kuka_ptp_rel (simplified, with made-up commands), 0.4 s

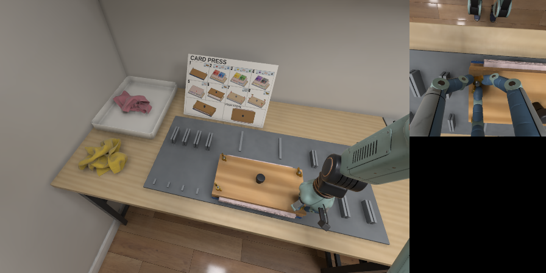R joints 8 22 135 2 15 -73, 330 -48 79, 2 -1 -100, 44 90 0, 16, tips 0 -17 145, 13 8 144, -13 8 144. Torso joints 293. Base. Camera 44 228 738, 60 14 -79, 23 -97 0

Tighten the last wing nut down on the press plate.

PTP_REL {A1 -0.05, A2 0.35, A3 -0.04, A4 -0.01, A5 -0.31, A6 0.06}
GRIP(27.6)
SET_thumb({thumb_x 0.0, thumb_y -8.4, thumb_z 3.4})
SET_index({index_x 9.6, index_y 5.1, index_z 4.7})
SET_middle({middle_x -10.5, middle_y 6.1, middle_z 4.7})
